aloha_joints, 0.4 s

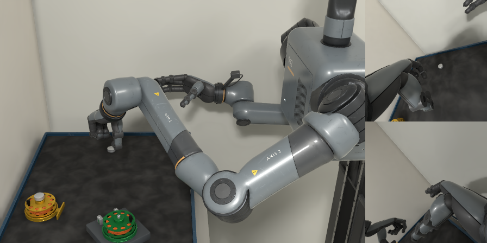R joints -47 5 -12 141 -34 0 112, 422 -244 166, 81 58 -6, 58 -79 21, 96, tips 17 -13 122, 29 106 123, 6 107 125, -18 107 121. L joints 52 21 -42 96 50 -76 8, 594 -73 103, 0 -1 -100, -58 82 -1, 19, tips 17 -22 108, 26 -71 109, 6 -44 75, -13 -40 67. Torso joints 740. Base. Camera 471 1053 783, -6 -87 -48, -100 6 0
[0.900, 0.370, -0.730, 1.669, 0.871, -1.321, 0.137, 0.20, 0.017, -0.022, 0.108, 0.026, -0.071, 0.109, 0.006, -0.044, 0.075, -0.013, -0.040, 0.067, -0.828, 0.095, -0.201, 2.458, -0.588, -0.007, 1.962, 1.00, 0.017, -0.013, 0.122, 0.029, 0.106, 0.123, 0.006, 0.107, 0.125, -0.018, 0.107, 0.121, 0.740, 0.000, 0.000, 0.000]

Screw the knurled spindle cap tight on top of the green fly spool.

[1.012, 0.188, -0.886, 1.381, 0.810, -1.153, 0.195, 0.20, 0.017, -0.022, 0.108, 0.026, -0.071, 0.109, 0.006, -0.044, 0.075, -0.013, -0.040, 0.067, -0.827, 0.098, -0.201, 2.460, -0.587, -0.008, 1.963, 1.00, 0.017, -0.013, 0.122, 0.029, 0.106, 0.124, 0.006, 0.107, 0.125, -0.018, 0.107, 0.121, 0.740, 0.000, 0.000, 0.000]
